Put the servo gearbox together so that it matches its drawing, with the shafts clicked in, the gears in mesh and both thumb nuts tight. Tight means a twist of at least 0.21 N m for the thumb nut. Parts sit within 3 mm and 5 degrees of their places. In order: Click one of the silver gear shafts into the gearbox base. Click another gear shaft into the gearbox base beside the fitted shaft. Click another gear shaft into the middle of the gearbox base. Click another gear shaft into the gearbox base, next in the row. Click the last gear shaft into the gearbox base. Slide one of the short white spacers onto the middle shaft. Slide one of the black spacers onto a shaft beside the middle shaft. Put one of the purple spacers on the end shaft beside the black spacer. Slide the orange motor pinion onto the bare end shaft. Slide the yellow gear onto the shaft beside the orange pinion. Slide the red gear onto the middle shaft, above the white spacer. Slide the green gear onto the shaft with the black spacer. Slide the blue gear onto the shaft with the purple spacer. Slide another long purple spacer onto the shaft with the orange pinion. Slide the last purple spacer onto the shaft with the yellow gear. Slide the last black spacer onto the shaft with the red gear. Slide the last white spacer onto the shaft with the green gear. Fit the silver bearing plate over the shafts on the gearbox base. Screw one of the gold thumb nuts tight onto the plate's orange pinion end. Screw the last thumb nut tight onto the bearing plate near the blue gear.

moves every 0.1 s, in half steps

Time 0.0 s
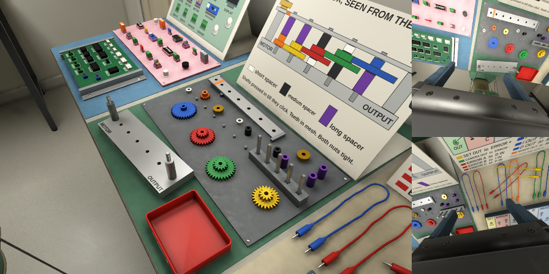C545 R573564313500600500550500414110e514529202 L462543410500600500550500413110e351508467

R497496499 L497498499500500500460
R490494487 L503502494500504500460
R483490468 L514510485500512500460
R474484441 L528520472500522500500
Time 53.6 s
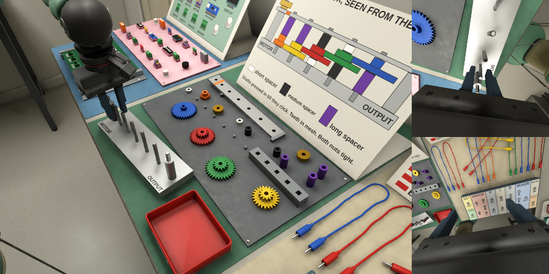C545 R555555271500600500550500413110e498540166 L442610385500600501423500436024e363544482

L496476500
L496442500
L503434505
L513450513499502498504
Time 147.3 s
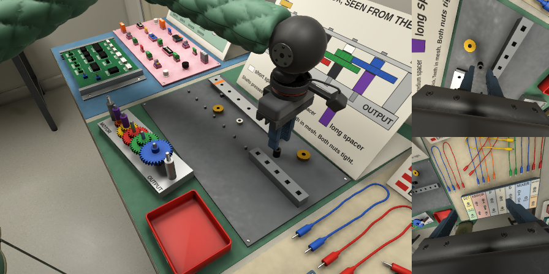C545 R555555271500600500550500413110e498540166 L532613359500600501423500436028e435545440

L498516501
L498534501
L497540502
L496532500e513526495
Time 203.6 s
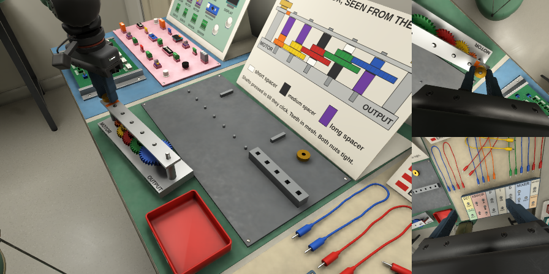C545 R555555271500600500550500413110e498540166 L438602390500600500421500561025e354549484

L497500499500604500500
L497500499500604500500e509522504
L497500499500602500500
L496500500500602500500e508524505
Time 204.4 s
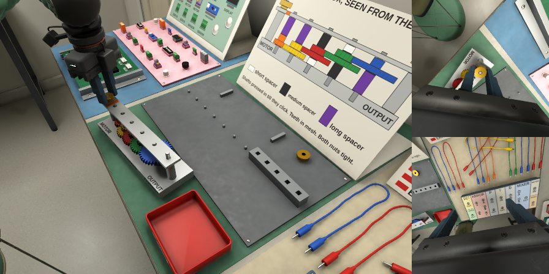C545 R555555271500600500550500413110e498540166 L438602390500600500546500589025e356557486

hold
L497500502500502500500
hold
L497498499
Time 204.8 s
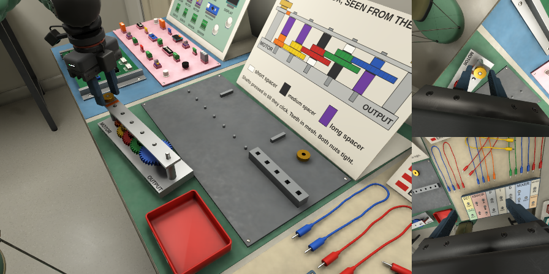C545 R555555272500600500550500414110e498540166 L438603390500600500549500587037e356557486

hold
hold
hold
hold
L498498501500454500500
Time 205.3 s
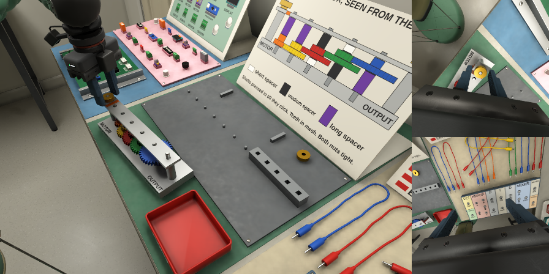C545 R555555271500600500550500413110e498540166 L438602390500600500549500587037e356557486

L498498501500408500500e501486497
L498496501500390500500
L496496500500388500500e498482497
L496498500500392500500
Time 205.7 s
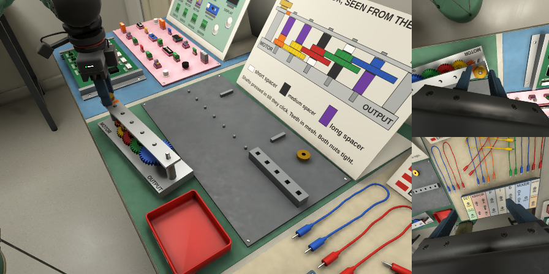C545 R555555271500600500550500413110e498540166 L438602390500600500475500597037e355553485

L497498499500390500500e501482497
L498498501500392500500
L498498501500392500500e500478496
L498498501500390500500
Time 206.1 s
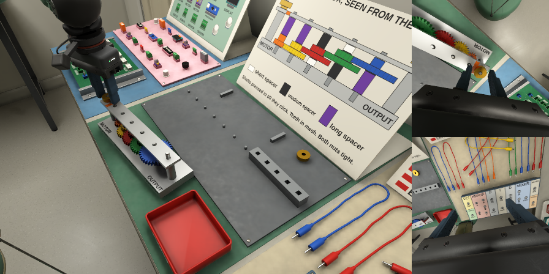C545 R555555271500600500550500413110e498540166 L438603390500600500412500547037e354549484

L497496499500390500500
L496498500500390500500e500482496
L497498502500390500500
L498496501500392500500e501480495
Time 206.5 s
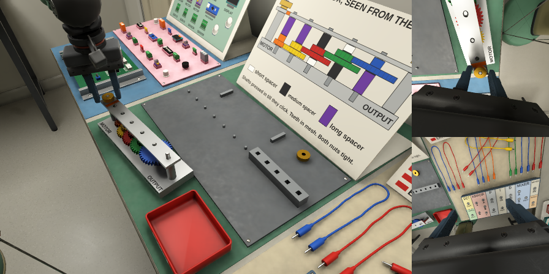C545 R555555271500600500550500414110e498540166 L438602390500600500406500466037e353544483

L498498501500388500500
L497498499500390500500e500478493
L497498499500392500500
L496496500500390500500e500480493
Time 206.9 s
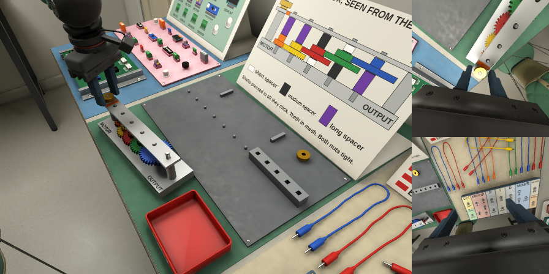C545 R555555271500600500550500413110e498540166 L438602390499600500462500407037e352539482

L497498502500390500500
L498498501500388500500e499476494
L498498501500390500500
L497496499502390499500e499476494
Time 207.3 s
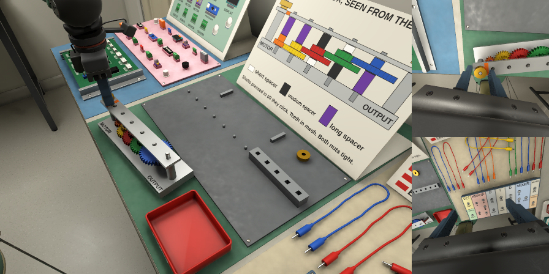C545 R555555271500600500550500414110e498540166 L438602390499600500544500410037e351534480

L497498499500398500500
L497498499500424500500e501482495
L497498502499456498500
L497496502499480498500
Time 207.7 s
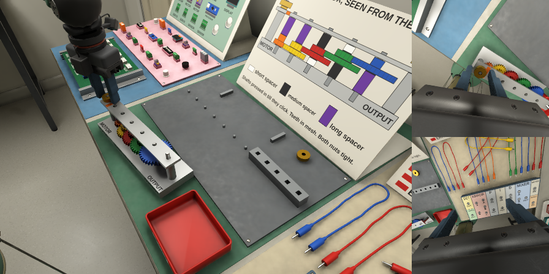C545 R555555271500600500550500414110e498540166 L438602390500600500586500449037e350530479

L498498501500494500500
hold
L497498499500502500463
hold
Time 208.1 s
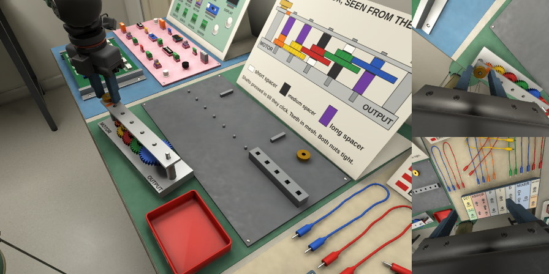C545 R555555271500600500550500414110e498540166 L438602390499600500587500451037e350530479

hold
hold
hold
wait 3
L498498501500544500500
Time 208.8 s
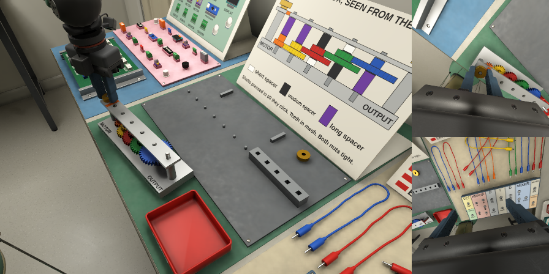C545 R555555271500600500550500413110e498540166 L438602390500600500587500451025e350530479

L498498501500588500500e512524509
L498498501500604500500
L498498501500606500500e511524510
L498498501500606500500
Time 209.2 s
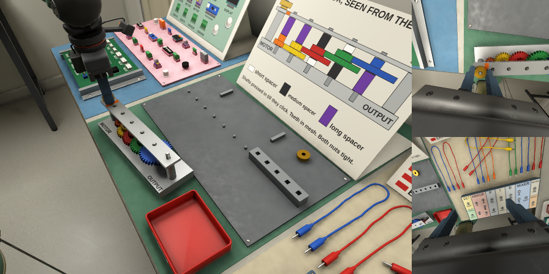C545 R555555271500600500550500413110e498540166 L438602390499600500532500405025e351535480

L498498501500604500500e512526509
L498498501500608500500
L498498501500606500500e511524507
L498498501500606500500
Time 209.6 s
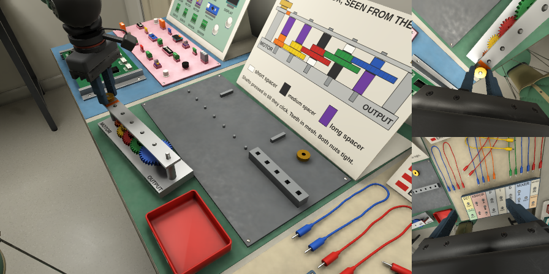C545 R555555271500600500550500413110e498540166 L438602390499600500455500411025e352540482

L498498501500608500500e510526508
L498498501500604500500
L498498501500606500500e510526508
L498498501500608500500e509522507
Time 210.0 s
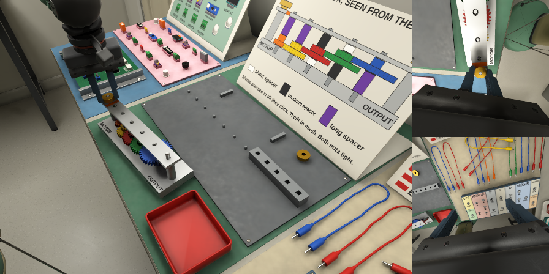C545 R555555271500600500550500413110e498540166 L438603390500600501404500471025e353545483

L498498501500606500500
L498498501500604500500e510524506
L497498499500604500500
L497498499500606500500e511520503
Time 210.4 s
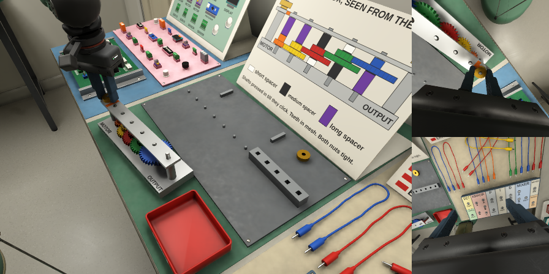C545 R555555271500600500550500413110e498540166 L438603390500600500413500549025e355549484

L497498499500602500500
L497498499500578500500
L498498501500552500500e505512504
L498498501500542500500
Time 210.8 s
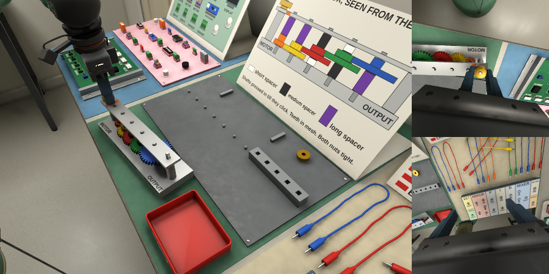C545 R555555271500600500550500414110e498540166 L438603390500600500456500590025e355552485

L498498501500538500500
L497498499500538500500
L497498499500538500500
L497498499500540500500e505506501
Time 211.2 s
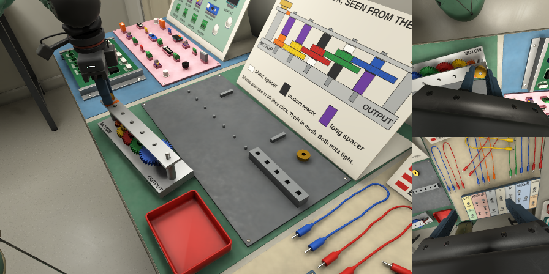C545 R555555271500600500550500413110e498540166 L438603390500600500480500598025e356554485

L497498499500538500500
L497498499500524500500
hold
hold
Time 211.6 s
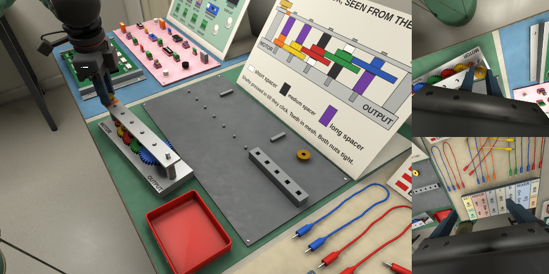C545 R555555271500600500550500413110e498540166 L438603390500600500501500600025e356555485

L498498501500502500515
hold
hold
hold
L496496500
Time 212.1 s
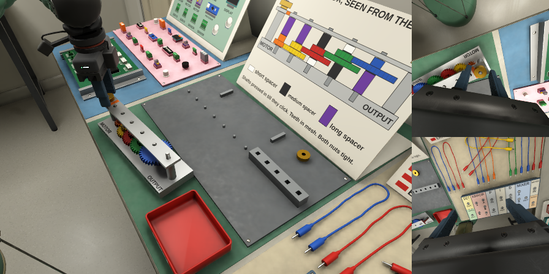C545 R555555271500600500550500413110e498540166 L438603390500600500502500600040e356555485

L496480500
L498464501
L505464497
L517470493500496500500
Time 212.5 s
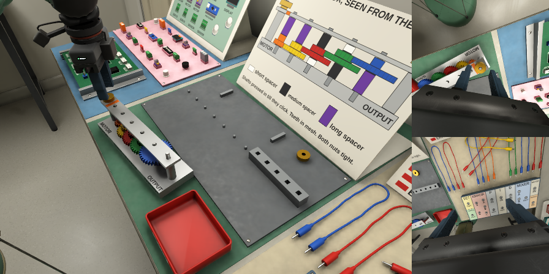C545 R555555271500600500550500413110e498540166 L438598390500600500502500600040e357553485

L527484491500486500500e534486491
L536498490500476500500e541488490
L549506485499470498500e555492486
L560510480499466498500e567494484
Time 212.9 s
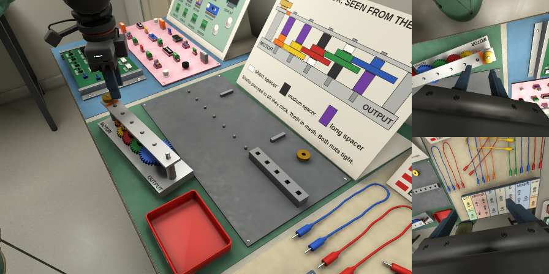C545 R555555271500600500550500413110e498540166 L447596387500600500486500599040e365549482

L568510478500464500500e577490477
L568510478500466500500
L567510479499466498500
L565508480499464498500
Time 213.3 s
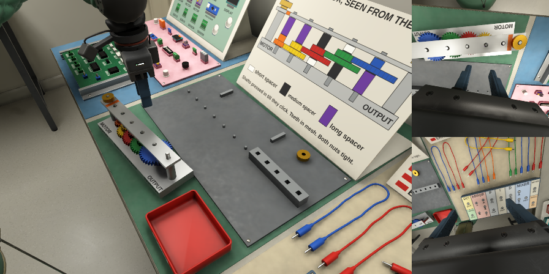C545 R555555271500600500550500413110e498540166 L463599382500600500460500592040e380547478

L564508478502464499500
L567510476502464499500e571490467
L568510478499466498500e565494468
L565508480499466498500e562502471
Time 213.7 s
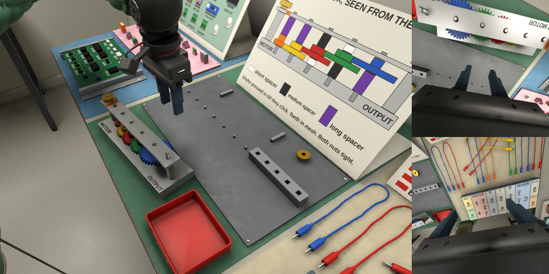C545 R555555271500600500550500414110e498540166 L478602377500600500436500577040e394545471

L565510480499466498500e562502468
L567510479499466498500e563502465
L568508478502464499500e564500462
L566510477502464499500e563500461
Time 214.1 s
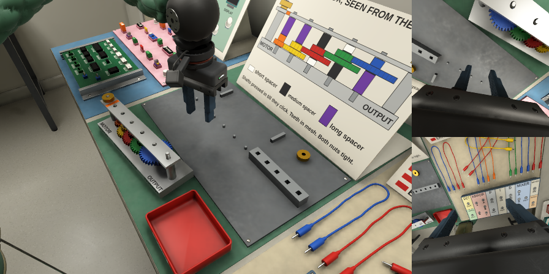C545 R555555271500600500550500413110e498540166 L493604373500600500418500558040e406544464

L567510476499464498500e562502459
L567508479499466498500
L565508480502466499500
L565508480502466499500
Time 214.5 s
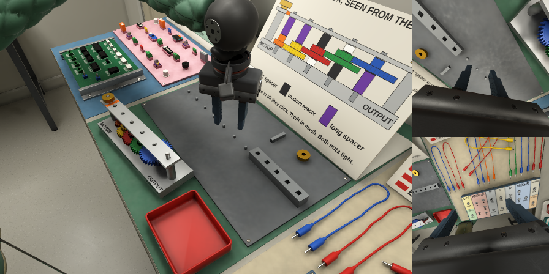C545 R555555271500600500550500413110e498540166 L509607368499600500406499533040e418543456

L567510479499464498500
L567508479499464498500e556508453
L567508479501466497500e556504449
L564508478501466497500e555506447
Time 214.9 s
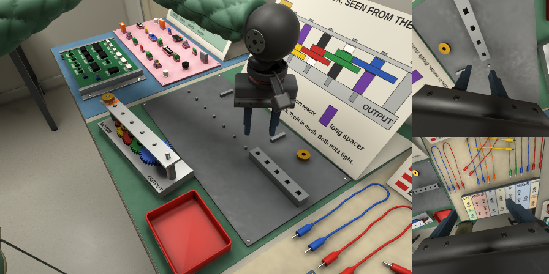C545 R555555271500600500550500414110e498540166 L525610363500600500400500507040e429543446

L551508484499464498500
L543504486499464498500
L554508485500468500500
L567512479500474500500
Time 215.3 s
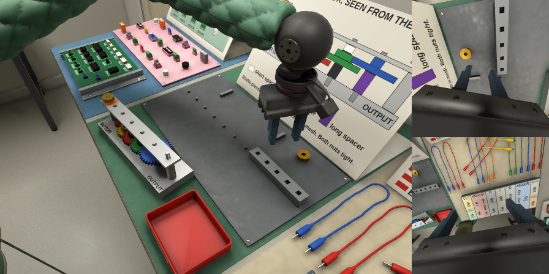C545 R555554271500600500550500413110e498540166 L537612359500600500402500480040e437544437

L558514480502480499500e547520446
L535508489501486497500e533512462
L514500496
L500496500499498498500
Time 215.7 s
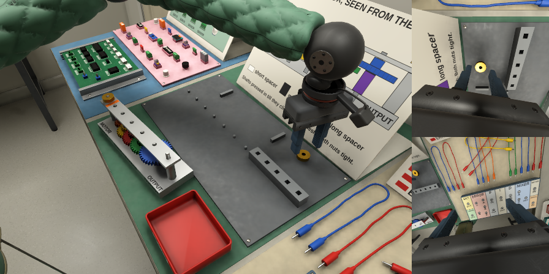C545 R555555271500600500550500414110e498540167 L546614356500600500405500470040e443546431

hold
hold
hold
hold
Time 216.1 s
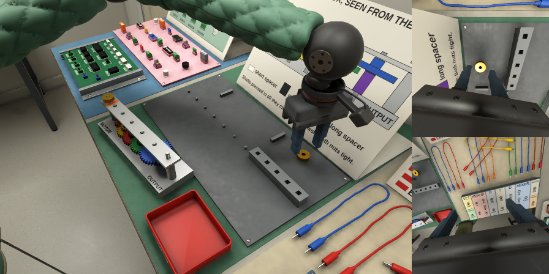C545 R555555271500600500550500413110e498540166 L546614356500600500405500469040e443546430

L498498501
hold
hold
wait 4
L496510500
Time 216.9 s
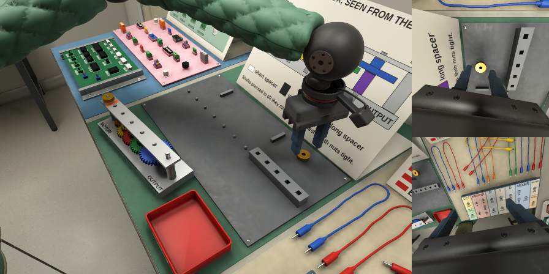C545 R555555271500600500550500413110e498540167 L546615356500600500405500469040e443546430

L496524500
L498530501
L498524501
L496512500
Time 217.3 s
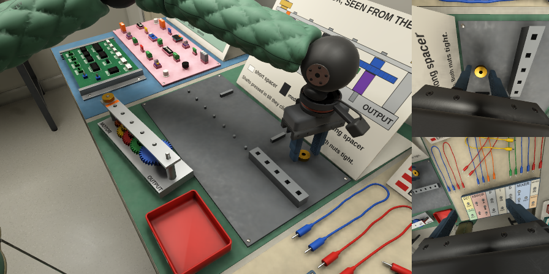C545 R555555271500600500550500413110e498540167 L546621356500600500405500469040e444550431

hold
hold
L497496499500500500460
hold
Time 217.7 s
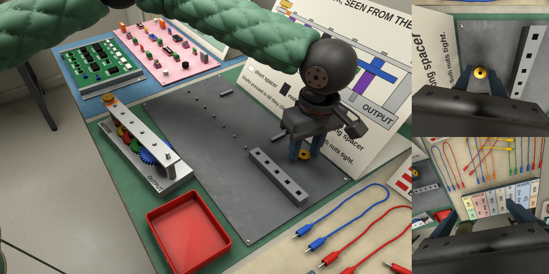C545 R555555271500600500550500413110e498540166 L546621356500600500405500469032e444550431

L498498501
hold
hold
hold
L497480502e510494485
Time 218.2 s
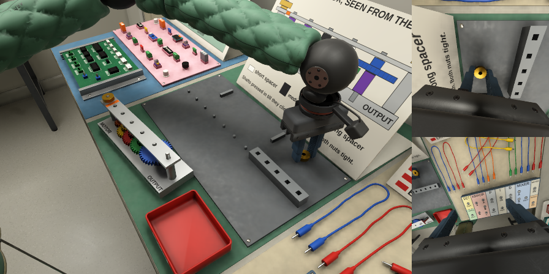C545 R555555271500600500550500413110e498540167 L546621356500600500405500469026e444550431

L496462500
L489456497500496500500
L480460498500492500500
L480472498500486500500
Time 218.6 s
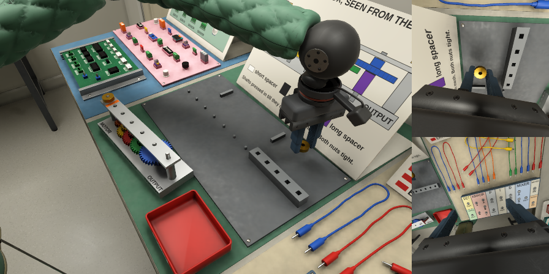C545 R555555271500600500550500413110e498540167 L544613356500600500406500465026e442545431

L481486500500478500500
L473490497500470500500
L465488495500466500500e494486501
L459484494500464500500e492482502
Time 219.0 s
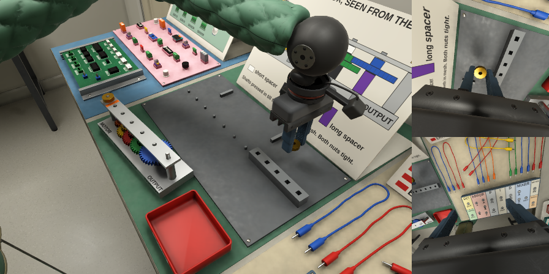C545 R555555272500600500550500413110e498540167 L538611355500600501417500445026e440541433

L458482492500462500500e491488505
L459484494500462500500e491488505
L460486496498464501500e490486503
L459486494498464501500
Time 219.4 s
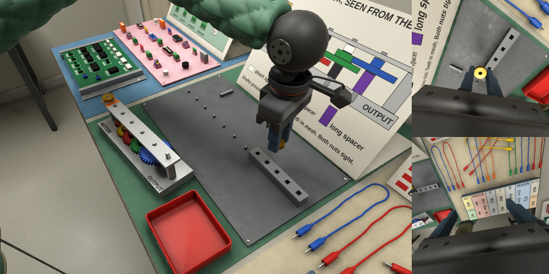C545 R555555271500600500550500413110e498540167 L529608353500600500436500423026e435536436

L459486494500462500500
L459482494500464500500
L459484494500464500500
L459486494500464500500e492480498
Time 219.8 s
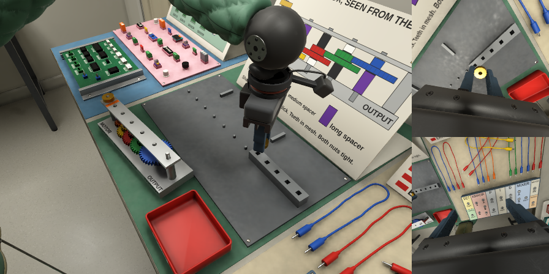C545 R555555271500600500550500413110e498540167 L521606352500600501460501408026e431531438

L459484494498464501500
L459484494498464501500
L457486495500464500500
L457486495500462500500e489478497
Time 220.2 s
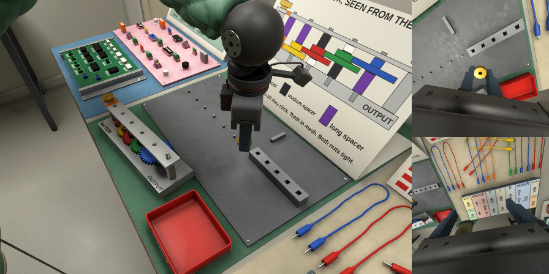C545 R555555271500600500550500413110e498540167 L512603350500600500487500401026e426525440

L459484494500462500500
L461484493500464500500
L459486494500464500500
L460484496498464501500e486480496
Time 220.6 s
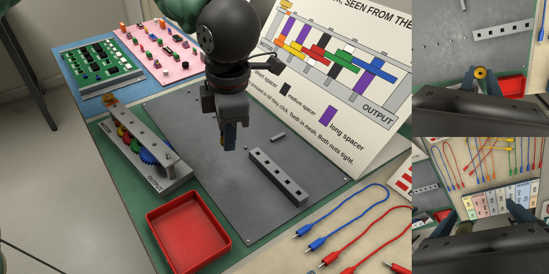C545 R555555271500600500550500413110e498540167 L504600349500600500515500401026e421518440

L459486494498464501500
L456484493500464500500
L459484494500464500500
L459484494500464500500
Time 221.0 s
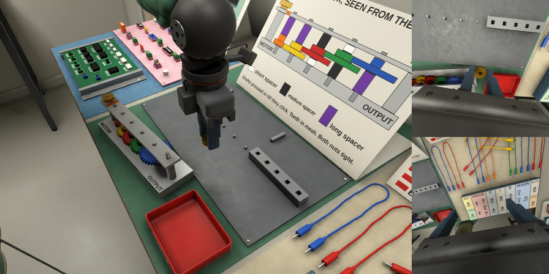C545 R555555271500600500550500413110e498540167 L495598347500600500542500409026e415512440

L460486496500464500500e486474492
L459486494500462500500
L459486494498464501500
L459484494498464501500
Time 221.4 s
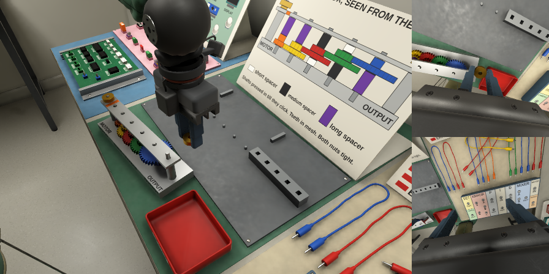C545 R555555271500600500550500413110e498540167 L487595346500600500566500425026e409505440

L460484496500464500500
L462486495500466500500e485472486
L464488494501468502500
L472488496500474500500
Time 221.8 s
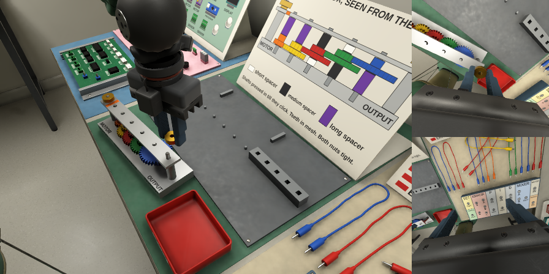C545 R555555271500600500550500413110e498540167 L479593344500600500583500444026e404498438

L477490497500482500500
L487494501
L494496501500498500500
hold
hold
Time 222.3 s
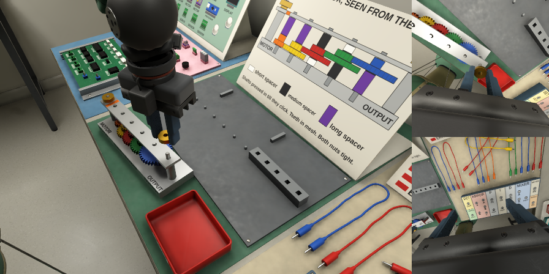C545 R555555271500600500550500413110e498540167 L477592344499600500586500449026e402496437

hold
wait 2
L495516496
L493534492
L494536494
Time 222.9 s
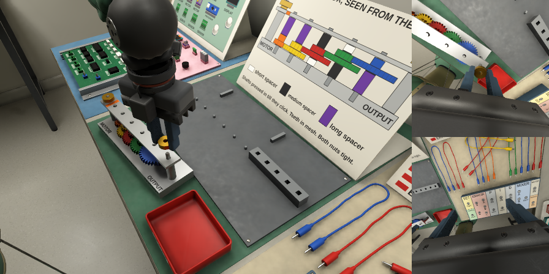C545 R555555271500600500550500413110e498540167 L477596343500600500586500449026e404497437

L496526498
L496520500e519510496
L496514500
L497506499
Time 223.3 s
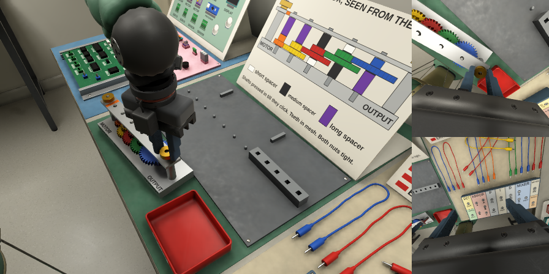C545 R555555271500600500550500414110e498540167 L477601343500600500586500449026e406498436

hold
hold
L498500501500542500500
L498500501500586500500e526556531
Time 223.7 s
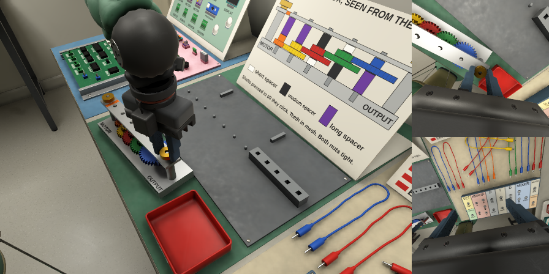C545 R555555271500600500550500413110e498540167 L477601343500600501579501438026e407500438

L498500501498602501500
L498500501498604501500e526562531
L498500501499604498500
L498500501499606498500e524560525
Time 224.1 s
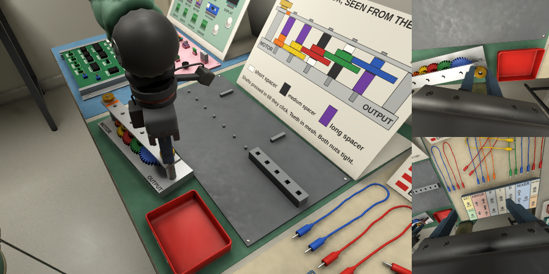C545 R555555271500600500550500413110e498540167 L477602343500600500513500401025e410512445

L498500501500606500500
L498500501500606500500e523556519
L498500501500604500500
L498500501500606500500e521554516
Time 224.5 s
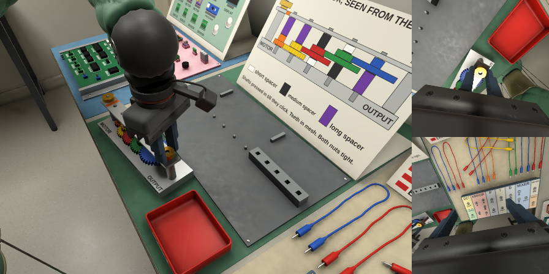C545 R555555271500600500550500413110e498540167 L477602343500600501439500421025e413523449

L498500501500606500500
L498500501500606500500e520552514
L498500501500606500500
L497500499500604500500e518548510
